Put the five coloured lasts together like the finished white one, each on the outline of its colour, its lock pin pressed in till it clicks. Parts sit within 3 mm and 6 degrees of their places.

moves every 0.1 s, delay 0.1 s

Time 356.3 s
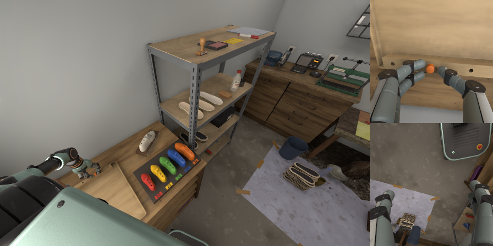C546 R577681237510600497414510549126t500425646i512574647m488574647e549610163 L360695339506600506426508433021t500519646i512482647m488481647e380591275

Lt500495500i500506500m500505500
Lt500495500i500506500m500505500
Lt500495500m500505500
Lt500498499i500502499m500501499
Lt500495498i500504498m500504498
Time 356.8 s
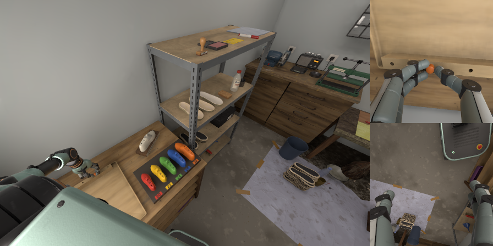C546 R577681237510600497414510549126t500425646i512574647m488574647e549610163 L360695338506600506426508433007t500513646i512489647m488488647e380591275

Lt500492496i500507497m500506497
L501499500t500490496i500508497m500507497
L501494500m500507498
L500487500t500492497i500506498
L500477500
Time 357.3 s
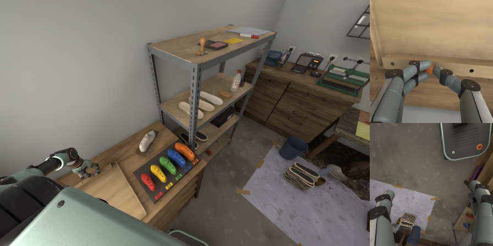C546 R577681237510599497414510549126t500425646i512574647m488574647e550610163 L360695338506600506426509433003t500511644i512491646m488489646e379590274

L503470500m500508497
L518470505
L536474510
L551481515
L559487517
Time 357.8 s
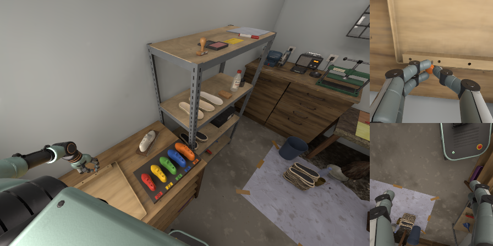C546 R577681237510599497414510549126t500425646i512574647m488574647e550610163 L367682341506600506426509433003t500511644i512491646m488489646e372572277

L561491518
L561493519
L561494519
L561495519
L562495519
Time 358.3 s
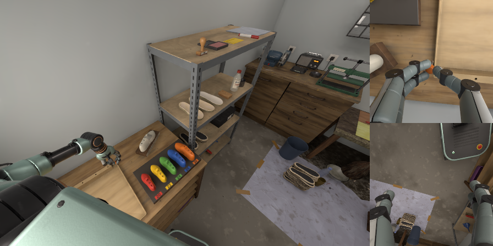C546 R577681237510599497414510549126t500425646i512574647m488574647e550610163 L398677350506600506426509433003t500511644i512491646m488489646e378586277

L563495519500499500500
L562495518
L563495519
L560495518
L561496518
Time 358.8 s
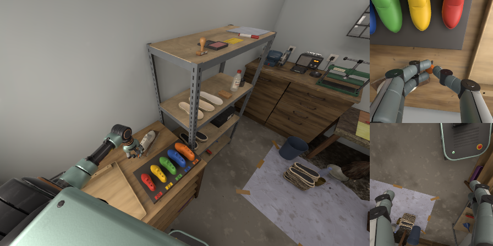C546 R577681237510599497414510549126t500425646i512574647m488574647e549610163 L431675360506600506427509433003t500511644i512491646m488489646e402611281

L561496518
L562495518
L562494518
L561495518
L559496518
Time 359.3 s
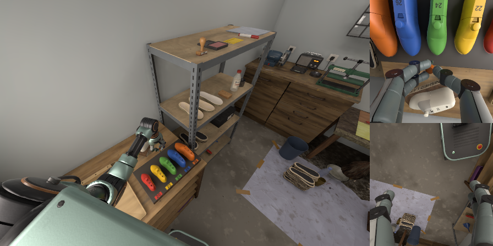C546 R577681237510599497414510549126t500425646i512574647m488574647e549610163 L463673370506600506427508433003t500511644i512491646m488489646e435621291

L558496517
L553497515
L545499513
L535502510
L525504507
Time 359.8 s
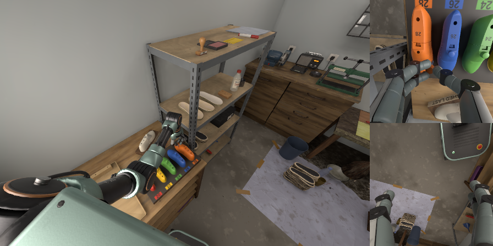C546 R576681236510600497414510549126t500425646i512574647m488574647e549610163 L492672379506600505426508433003t500511644i512491646m488489646e461614301

L513503503
hold
hold
L499499499
hold
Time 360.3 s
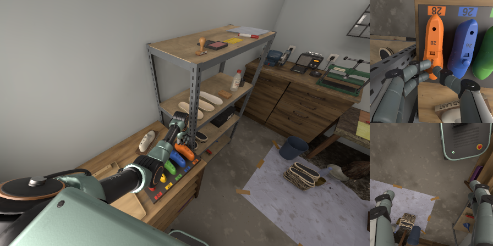C546 R576681236510600497414510549126t500425646i512574647m488574647e549610162 L499674381506600506427508433003t500511644i512491646m488489646e466611303

L500501500
L500503500
L499504500
L499505499
L499505499
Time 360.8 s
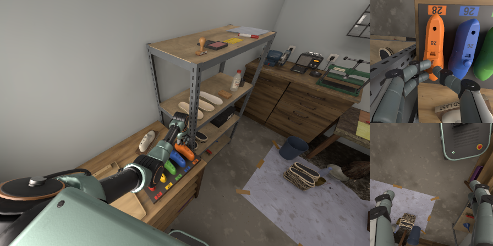C546 R576681236509600497414510549126t500425646i512574647m488574647e549610162 L499675381506600506427508433003t500511644i512491646m488489646e466611304

L499505499
L499504499
L500505499
L500505499
L500505499
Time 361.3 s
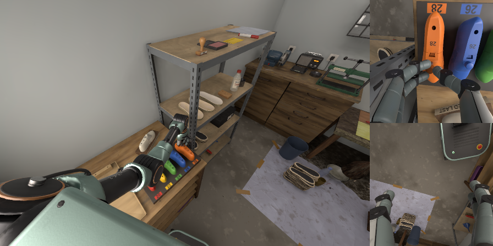C546 R576681236510600497414510549126t500425646i512574647m488574647e549610163 L499678381506600506427509433003t500511644i512491646m488489646e466610304

L499506498
L499507498
hold
hold
hold
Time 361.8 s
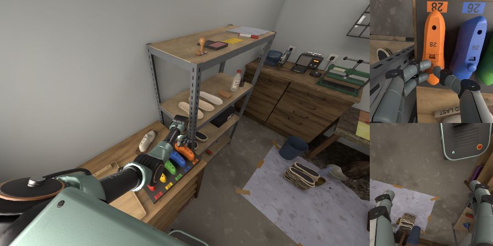C546 R576681237509600497414510549126t500425646i512574647m488574647e549610163 L499680381506600506427509433003t500510644i512492646m488489646e466610305

L499504498
L499507499
L499510498
L498511498
L498513498
L498515498
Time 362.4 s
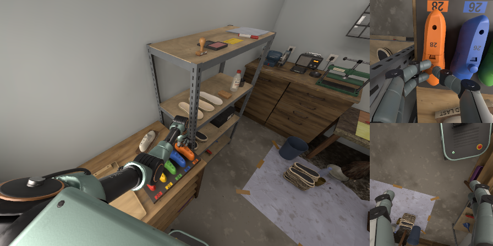C546 R576681237510600498414509549126t500425646i512574647m488574647e549610164 L499682382506600507427509433002t500509644i512492646m488489646e466609306

L499516498
L499516498
L499510499
hold
hold
